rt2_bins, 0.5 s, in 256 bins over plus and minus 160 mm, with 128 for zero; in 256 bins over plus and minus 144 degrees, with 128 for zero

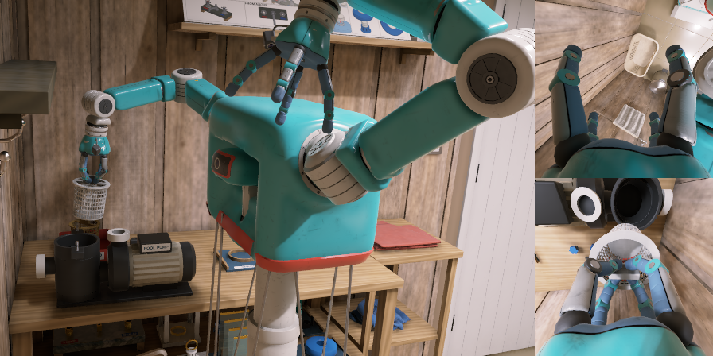R 357 -505 328, 8 -6 -99, 66 -75 10, 10, tips 0 -12 122, 12 0 122, 0 11 122, -11 0 122. L 175 329 634, 40 14 -91, -43 -84 -32, 126, tips 0 73 123, 73 0 123, 0 -73 123, -73 0 123. Base. Camera 485 1003 709, -39 -89 -23, -92 39 6

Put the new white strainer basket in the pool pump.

0 161 171 110 130 131 128 255 128 128 128 128 128 128 128 128 129 128 128 128 128 128 128 128 128 128 0 128 128 128 128 128 128 128 128 128 128 128 128 128 128 128
